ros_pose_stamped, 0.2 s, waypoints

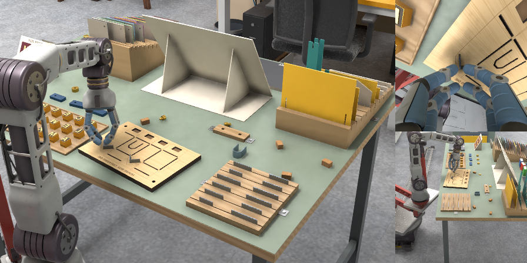R 552 197 893, -12 -24 -96, 90 -43 -1, 7, tips 18 -12 146, 18 11 146, -18 10 146, -18 -10 147. Base. Camera 124 -1143 1758, 41 74 -53, 87 -50 -3
pose: {position: {x: 0.5517, y: 0.1965, z: 0.8935}, orientation: {x: 0.839, y: 0.528, z: -0.115, w: 0.069}}
gripper: {position: 0.0071}
thumb: {thumb_x: 0.0184, thumb_y: -0.0117, thumb_z: 0.1461}
index: {index_x: 0.0184, index_y: 0.0113, index_z: 0.1461}
middle: {middle_x: -0.0184, middle_y: 0.0105, middle_z: 0.1463}
ring: {ring_x: -0.0184, ring_y: -0.0100, ring_z: 0.1466}
base: {forward: 0.0000, left: 0.0000, turn_left: 0.000}

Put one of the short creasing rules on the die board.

pose: {position: {x: 0.5712, y: 0.1716, z: 0.8992}, orientation: {x: 0.820, y: 0.558, z: -0.113, w: 0.052}}
gripper: {position: 0.0092}
thumb: {thumb_x: 0.0184, thumb_y: -0.0123, thumb_z: 0.1461}
index: {index_x: 0.0184, index_y: 0.0123, index_z: 0.1461}
middle: {middle_x: -0.0184, middle_y: 0.0126, middle_z: 0.1463}
ring: {ring_x: -0.0184, ring_y: -0.0127, ring_z: 0.1462}
base: {forward: -0.0001, left: 0.0001, turn_left: 0.000}
